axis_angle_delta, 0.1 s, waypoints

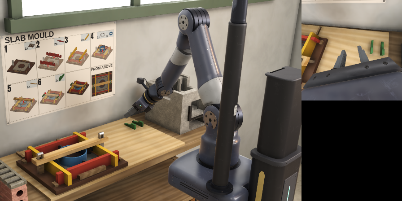R 562 -13 127, 68 24 -70, 40 -91 8, 38. Base. Camera -774 1233 879, 65 -67 -35, -71 -71 4

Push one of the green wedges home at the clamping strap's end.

position: 0.2 -3.0 -0.9; rotation: 0.12 0.08 -0.99 6.1; gripper: 3.6
base: 0.0 0.0 0.0
